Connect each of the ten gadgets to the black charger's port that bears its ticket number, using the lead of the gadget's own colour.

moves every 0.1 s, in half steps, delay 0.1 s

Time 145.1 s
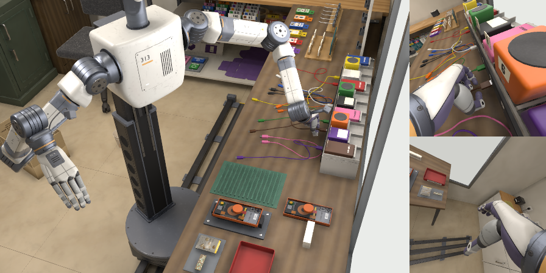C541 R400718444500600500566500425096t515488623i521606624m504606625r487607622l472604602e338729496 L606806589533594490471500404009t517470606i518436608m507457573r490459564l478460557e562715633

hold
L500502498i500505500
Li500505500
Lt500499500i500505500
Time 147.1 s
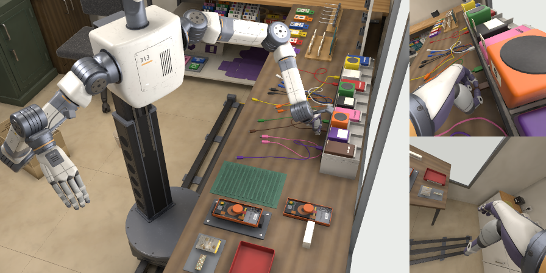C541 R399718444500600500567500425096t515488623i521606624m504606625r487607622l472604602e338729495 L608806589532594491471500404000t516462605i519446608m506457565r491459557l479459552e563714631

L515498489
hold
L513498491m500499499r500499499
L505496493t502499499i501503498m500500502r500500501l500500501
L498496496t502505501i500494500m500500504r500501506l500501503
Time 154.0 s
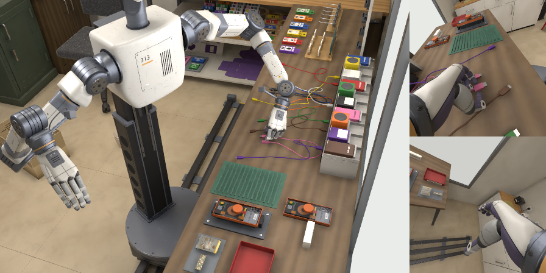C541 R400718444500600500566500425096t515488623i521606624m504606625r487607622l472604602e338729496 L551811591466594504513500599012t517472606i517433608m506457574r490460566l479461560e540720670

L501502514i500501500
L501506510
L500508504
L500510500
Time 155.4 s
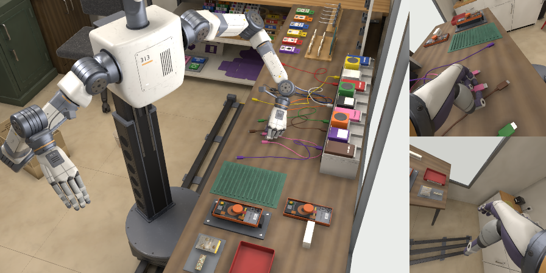C541 R400718444500600500566500425096t515488623i521606624m504606625r487607622l472604602e338729496 L552812593466594504513500599006t518468606i518439607m506457574r490460566l479461560e540720670

Lt499499499i500503499r500500499l500500499
Lt500495498i501505497m500500497r500500497l500500497
Lt500492498i501507497l501500497
Li501507497m500500497r500500497
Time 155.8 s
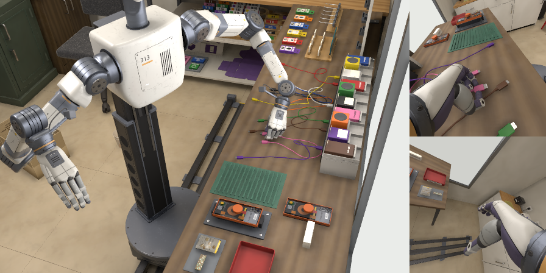C541 R400718444500600500566500425096t515488623i521606624m504606625r487607622l472604602e338729495 L552812593466594504513500599004t518468605i518440607m506457573r490460565l478461559e540720670

L498506500t500493497i501508497m500500497r500500497l501499497
Lm500500497
L500504500m500500497r500500497
Lm500500497r500500497l500500498
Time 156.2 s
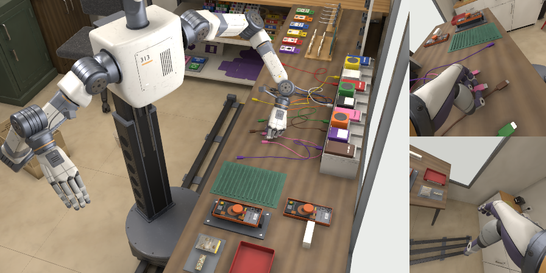C541 R400718444500600500567500425096t515488623i521606624m504606625r487607622l472604602e338729496 L552812593466594504513500599004t518467606i518440607m506457569r490460561l479460555e540720670

hold
Lm500500497r500499497l500500498
hold
hold
L500500500t500493497m500499498r500499499l500499499e508492497
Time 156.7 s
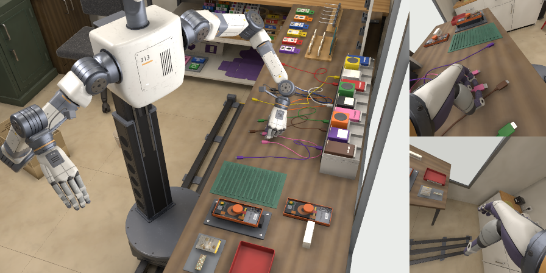C541 R400718444500600500566500425096t515488623i521606624m504606625r487607622l472604602e338729496 L552812593466594504513500599004t518467606i518440608m506457565r490459557l479460552e540720670

Le517478492
Le525472488
Lm500499499r499499499l500499499e525472486
Lt500494498i501507497e523474486
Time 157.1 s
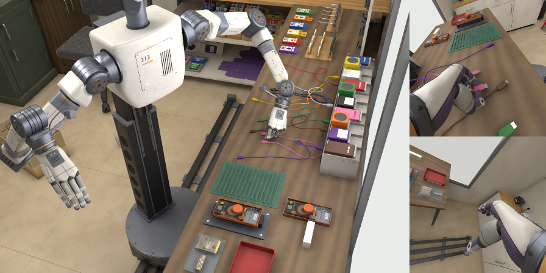C541 R400718444500600500566500425096t515488623i521606624m504606625r487607622l472604602e338729495 L552812593466594504513500599004t518467606i518440608m506456563r490458557l478459552e543716669

Lt500493497i501508496e521476486
Lt500496498i501505497e517480488
Lt500497498i501505498m500500501e515484489
Lt500497499i501504498r500500501l501500501e513486489
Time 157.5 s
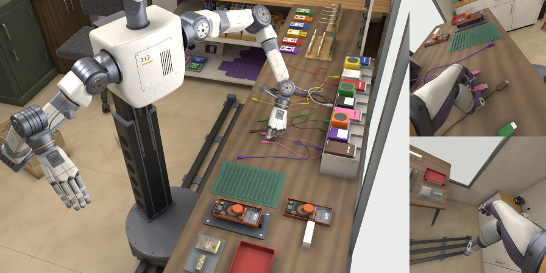C541 R400718444500600500567500425096t515488623i521606624m504606625r487607622l472604602e338729495 L552812593466594504513500599004t518467606i518440608m506455562r490457556l478458551e547711666

Lm500501502l501501501e513486489
Le513486489
Lr500500501l500501501e513488487
Lm500500501
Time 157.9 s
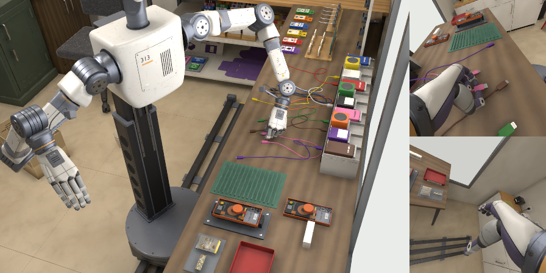C541 R400718444500600500567500425096t515488623i521606624m504606625r487607622l472604602e338729495 L552812593466594504513500599004t518467606i518440608m506456564r490458557l478459552e550708664

Le511488489
L500502500
Li501505498e511490487
Le511488487
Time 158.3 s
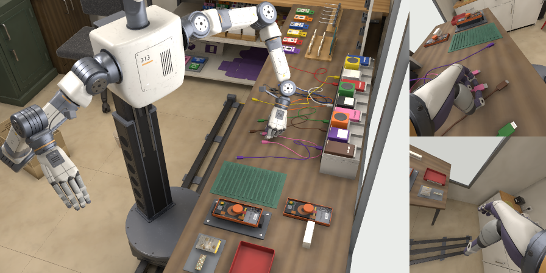C541 R400718444500600500567500425096t515488623i521606624m504606625r487607622l472604602e338729495 L552812593466594504513500599004t518467606i518440608m506456565r490458558l478459552e552706662

Lt500496498e513488485
Lt500497498i500504498e511488487
Lt500496498i500505498
Lm500500499r500500499l501499499e509488489
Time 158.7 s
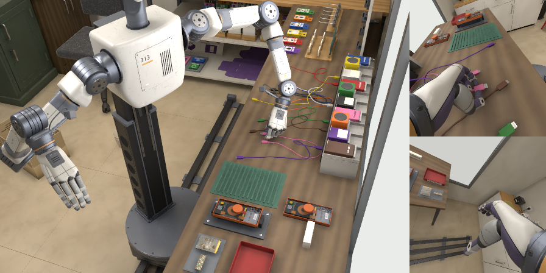C541 R400718444500600500567500425096t515488623i521606624m504606625r487607622l472604602e338729496 L552812593466594504513500599004t518467606i519440608m506456565r490458558l478459552e554703659

Lm500500498r500499499e512488483
L500498500t500495498i501506497l500499499
L498496500t500496498m500499499r500499499
L498488502t500497499i501504498
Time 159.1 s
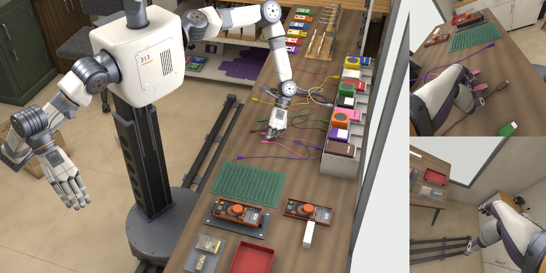C541 R400718444500600500566500425096t515488623i521606624m504606625r487607622l472604602e338729496 L552812593466594504513500599004t518467606i518440608m506456563r490457557l478458552e556701657

L498478502m500500501r500501500
L500470500500494500500r500501501l501501501
L502466498500484500500
L508462499500470500500
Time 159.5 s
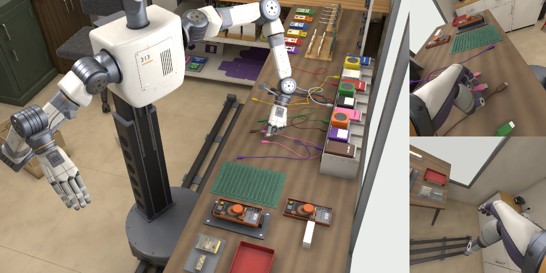C541 R400718444500600500567500425096t515488623i521606624m504606625r487607622l472604602e338729496 L552808593466594504511500599004t518467606i518440608m506455564r490458557l478458551e555699660

L512456499500456500500
L518456498500438500500
L522460496498424500500
L524470496498424500500
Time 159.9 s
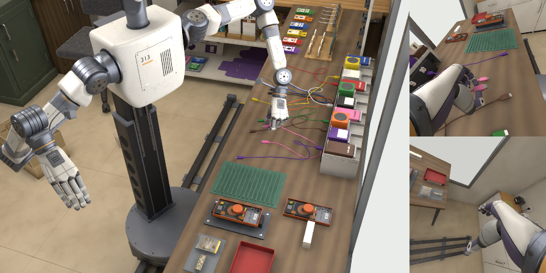C541 R400718444500600500567500425096t515488623i521606624m504606625r487607622l472604602e338729496 L554800593466594494481500598004t518467606i518440608m506455564r490458557l478459552e549693669

L522482496500434500500i500505497m500500501
L522488494500440500500i500505498m501500500
Re498500500 L527490491500434500500e500492500
L531492489500422498500
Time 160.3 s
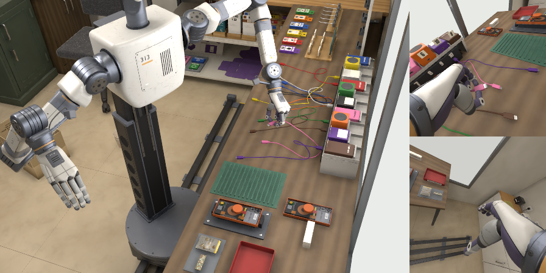C541 R400718444500600500566500425096t515488623i521606624m504606625r487607622l472604602e338729496 L559795591473594478437500577004t518467606i518440608m507455565r490458557l478459552e544690674

L531498489500414498500t500496498i501505497m499500500
L537500489500412498500t500495498i501506497r500499499l500500499
L539506488502410500500t500494497i501507496m499500499l500499499
L539510484502412500500
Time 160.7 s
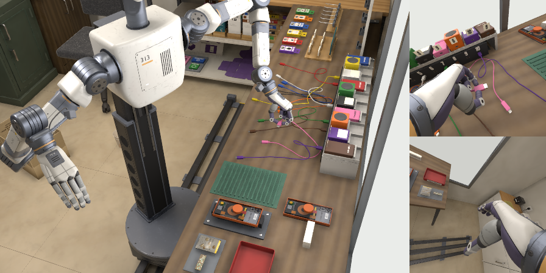C541 R400718444500600500566500425096t515488623i521606624m504606625r487607622l472604602e338729496 L567794589491594466404501529004t518467606i518440608m506455564r490458557l478459552e547692671

L541512482502412500500t501493497i502508496
L543514482502414498500r500500499
L546516478502412498500e542558408
L550518475502412500500e537554402
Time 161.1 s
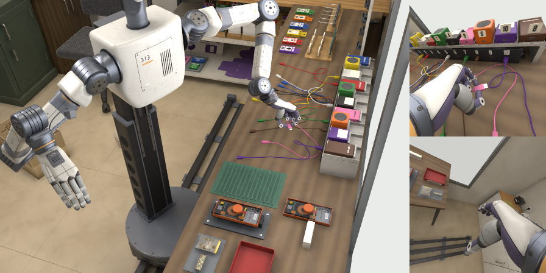C541 R400718444500600500566500425096t515488623i521606624m504606625r487607622l472604602e338729496 L576796586512594467406501467004t518467606i519440608m506455563r490457556l478458551e555702659

L554520473502416500500e529552401
L556524473502420500500e521550404
L556524473502428498500e512546413
L550522475500442498500e500550432
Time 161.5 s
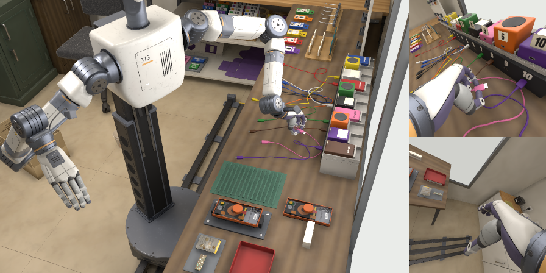C541 R400718444500600500567500425096t515488623i521606624m504606625r487607622l472604602e338729496 L587800582528594481441501419004t518467606i519441608m506455563r490457556l478458551e561713639

L539520482500460500500e494544454
L529516489500474500500e495530468
L520508494500488500500t500494497i500507496m500499499e498516480
L508502497500496500500t500497499i500504498
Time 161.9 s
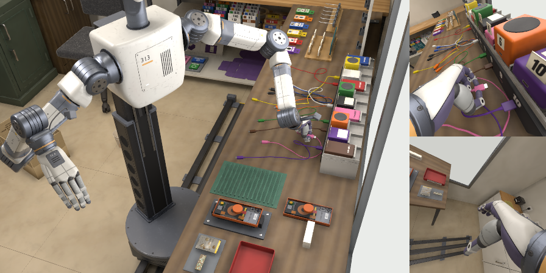C541 R400718444500600500567500425096t515488623i521606624m504606625r487607622l472604602e338729496 L596804578533594491470501405004t518467606i519441608m506455563r490457556l478458551e561722628

Lm500500501r500500501
Ll501501501
Lm500501502
Lr500501501
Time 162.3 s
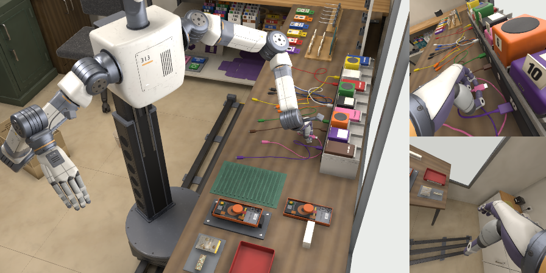C541 R400718444500600500566500425096t515488623i521606624m504606625r487607622l472604602e338729495 L597805578533594492472501404004t518467607i518440608m506455564r490457557l478458551e561722627

hold
L504500500t500496498i501505497
L512500495502500498500m500500499r499499499
L521500492l500499499
L525500490504500498500
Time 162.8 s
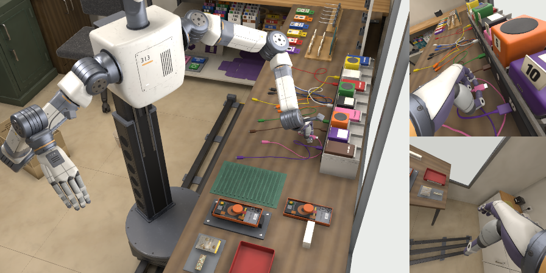C541 R400718444500600500567500425096t515488623i521606624m504606625r487607622l472604602e338729495 L598805578534594492472502404004t518467606i518440608m506456564r490458557l479459552e561722627

L525498492m500499499r500500499
L521498492
L517500492
L512500495
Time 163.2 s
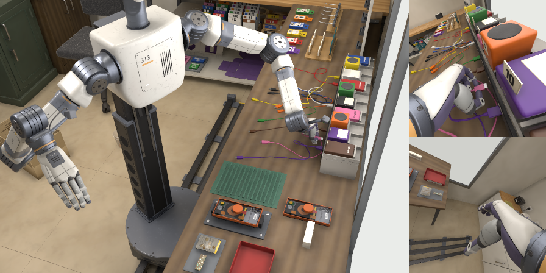C541 R400718444500600500567500425096t515488623i521606624m504606625r487607622l472604602e338729495 L603805576535594494472504404004t518467606i518440608m506455563r490457556l478458551e561723624

L508500497
L508500497
L508500497
Li501506497
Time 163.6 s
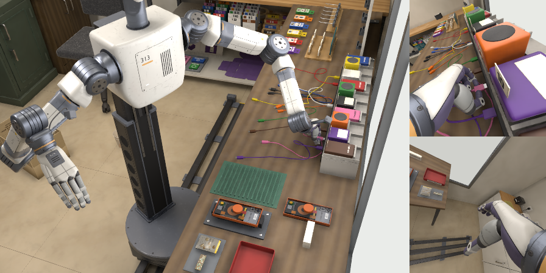C541 R400718444500600500567500425096t515488623i521606624m504606625r487607622l472604602e338729495 L604805575535594494472504404005t518467606i518440608m506455563r490457556l478458551e561723623

Lt501494497i501507496
Lt501493497i501508496
L502500498t501492496i501509495
Lt501491496i502510495
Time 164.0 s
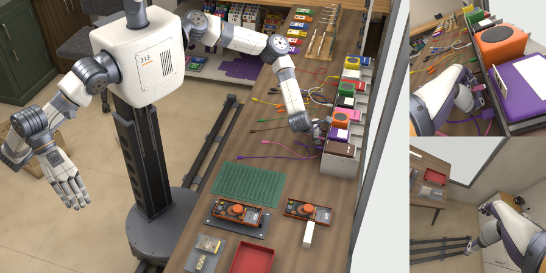C541 R400718444500600500566500425096t515488623i521606624m504606625r487607622l472604602e338729495 L605805575535594493472504404004t518467606i518440608m506455563r490457556l478458551e561723622

Lt501489495i502511494
hold
Lt501490495
Lt501493497i501508496r500499499
Lt501495498i501506497
L502500500500502500500t501492496i502509495
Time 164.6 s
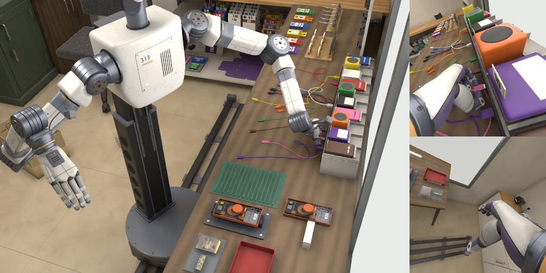C541 R400718444500600500566500425096t515488623i521606624m504606625r487607622l472604602e338729495 L605804575535594493472504404004t518467606i518440608m506455563r490457556l478458551e561723622

Lt501491496i502510495
L502500502498504500500t501490495i502511494
Lt502487494i503513493
L504502500498502500500t502485492i503515491
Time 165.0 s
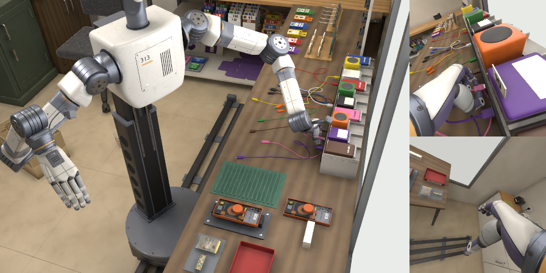C541 R400718444500600500566500425096t515488623i521606624m504606625r487607622l472604602e338729495 L605804575535593492471503404004t518467606i518440608m506455563r490457556l478458551e561723623

Lt502487493i502514492
L506500495t502486493i499515491
L508500495500498500500t503484491i502517489
L510500497t503481490i503519488
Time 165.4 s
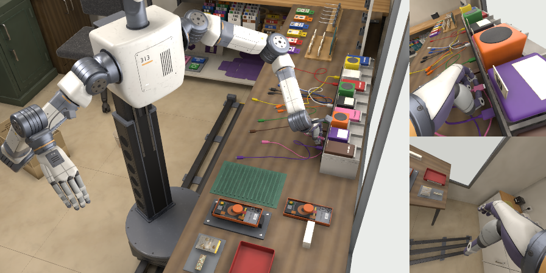C541 R400718444500600500566500425096t515488623i521606624m504606625r487607622l472604602e338729495 L605804575535593491470502405004t517467606i519440608m506455563r490457556l478458551e561723623

L512500495500498500500t504479488i504521486
L512500495500496500500
L514500495
L514500495
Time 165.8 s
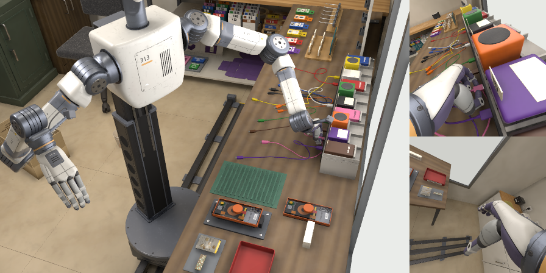C541 R400718444500600500567500425096t515488623i521606624m504606625r487607622l472604602e338729495 L606804574535593492471503404004t517467606i518440609m506455563r490457556l478458551e561723622

L514500495500498500500
L513500493
L517500492500498500500
hold
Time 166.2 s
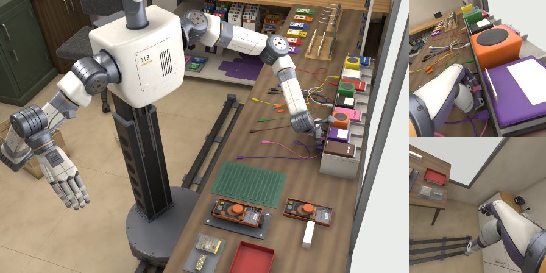C541 R399718444500600500567500425096t515488623i521606624m504606625r487607622l472604602e338729495 L607804574535593493473503404004t516466606i518440609m506455563r490457556l478458551e561724621

hold
L508500497t506481490i505520487
L500500500t503491496i502510495
Lt500501500i500499500
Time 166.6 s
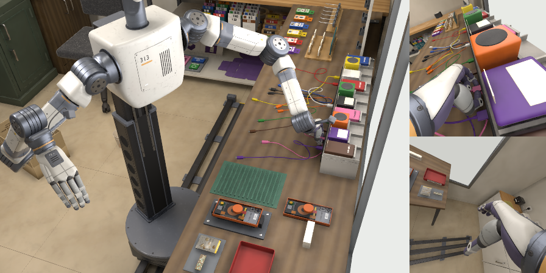C541 R399718444500600500567500425096t515488623i521606624m504606625r487607622l472604602e338729495 L607804574535593493473503404004t515466606i518440609m506455563r490457556l478458551e561724621

Lt500503500i500497500
L500498498t500505502i500495500
L498496500t501507501i499493499m500501504r500501502l500501501
L496490502t501503500i499496499m500500506r500502506l500501503
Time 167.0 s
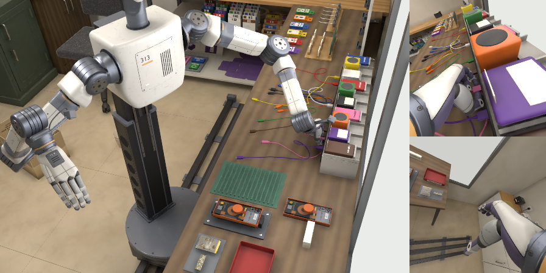C541 R400718444500600500566500425096t515488623i521606624m504606625r487607622l472604602e338729495 L607804574535593493473502404008t515469606i518437609m506455563r490457556l478458551e561723621

L492480505t502501499m500500506r500502504l500501504
L483474508500506500500m500500506r500502506l501503504
L475472516500516500500i500501500m500501505r500501505l501501505e506472540
L469470531500530500500m500501504r500501505l501501504
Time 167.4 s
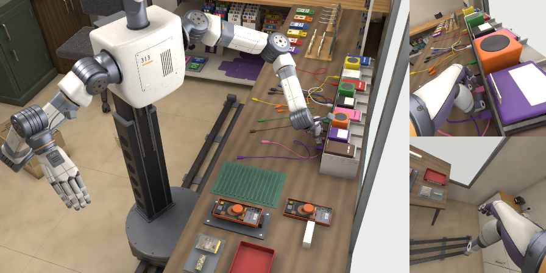C541 R400718444500600500566500425096t515488623i521606624m504606625r487607622l472604602e338729495 L605800574535593492472503404013t517473606i517433608m506455570r490459561l478460555e561722624

L464464546500542500500r500500502
L460464564500558502500r500500501
L457466578500572502500l500500501
L460474586498580502500
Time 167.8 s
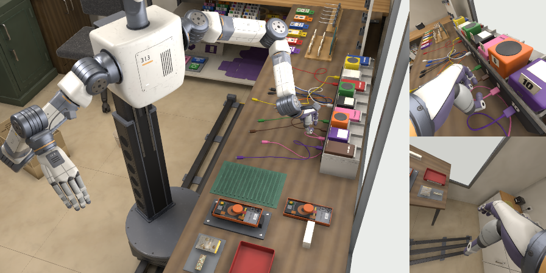C541 R400718444500600500567500425096t515488623i521606624m504606625r487607622l472604602e338729496 L598793583531593483445503416012t517472606i517434608m506456574r490460565l479461559e560712642

L464478586498582502500
L468484585500582502500
L472488585500582502500
L478494584500584500500
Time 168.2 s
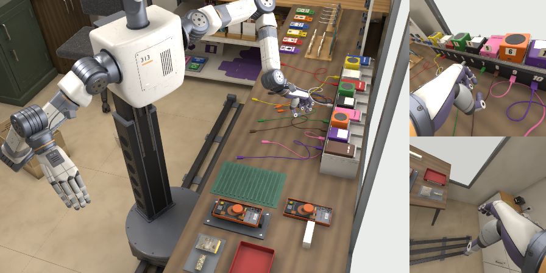C541 R400718444500600500566500425096t515488623i521606624m504606625r487607622l472604602e338729496 L590789600516594469409502459012t517472606i517434608m506456574r490460566l479461560e549694668

L481498580498580500500
L484504566500562502500e455462536
L490504545500542504500e466486527
L495504531500530502500e472504523
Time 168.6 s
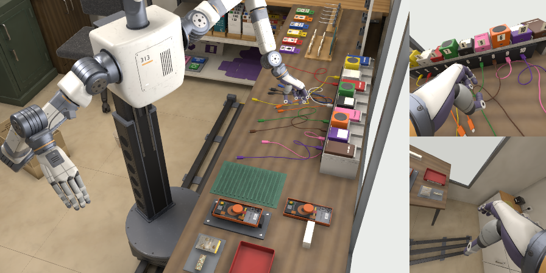C541 R400718444500600500566500425096t515488623i521606624m504606625r487607622l472604602e338729496 L585788616497594466401502513012t517472606i517434608m506456574r490460566l479461560e537679680

L497504528500528500500e466514527
L497502528500528500500
L495504531500530500500
L495508533500532500500
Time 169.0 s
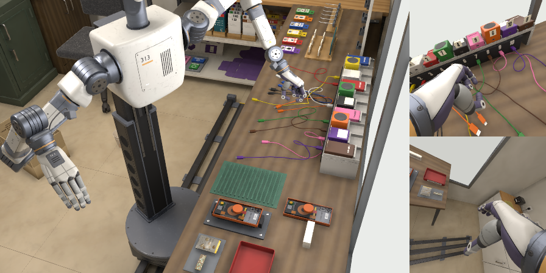C541 R400718444500600500567500425096t515488623i521606624m504606625r487607622l472604602e338729496 L583789622489594467406501534012t517472606i517434608m506456574r490460566l479461560e530682686

L493510533500534500500e448558529
L493508531500536500500e469544515
L495506529500536500500e481534508
L494514539500546500500e486544503
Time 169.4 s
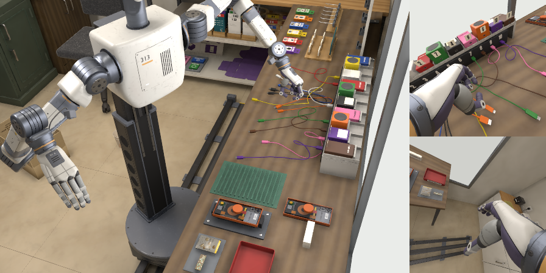C541 R400718444500600500567500425096t515488623i521606624m504606625r487607622l472604602e338729496 L581791629482594471417501555012t517472606i517434608m506456574r490460566l479461560e520692692

L491526553500564502500e505552491
L492528549500560502500e521544484
L497520528500538500500
L497516512500520500500
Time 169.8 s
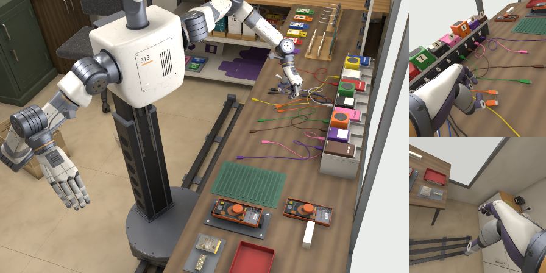C541 R400718444500600500566500425096t515488623i521606624m504606625r487607622l472604602e338729495 L579795638472594480443500582012t517472606i517434608m506456574r490460566l479461560e520702691

L497512506502514500500e525496488
L497510508502514500500e533482485
L499504516502514500500e554452475
L501508512500514500500e575440459
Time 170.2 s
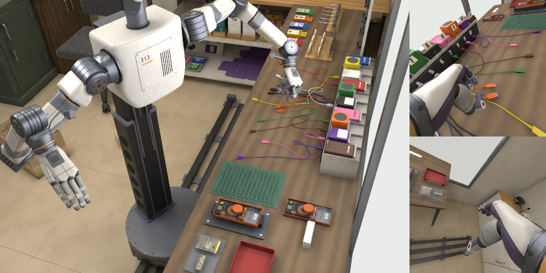C541 R400718444500600500566500425096t515488623i521606624m504606625r487607622l472604602e338729496 L579798641470594485454500589012t517472606i517434608m506456574r490460566l479461560e525701688

L500520504500514500500e581452446
L498530500500516502500e569482445
L500524500500512500500e544500460
L500512500500506500500
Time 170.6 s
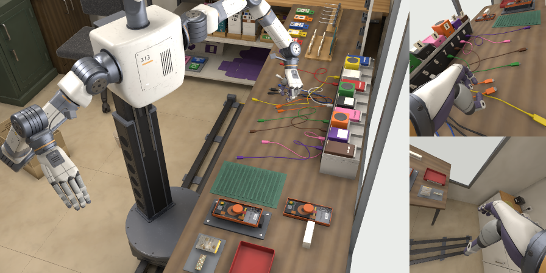C541 R400718444500600500567500425096t515488623i521606624m504606625r487607622l472604602e338729496 L578801643468594488464499593012t517472606i517434608m506456574r490460566l479461560e540693678

hold
hold
hold
hold
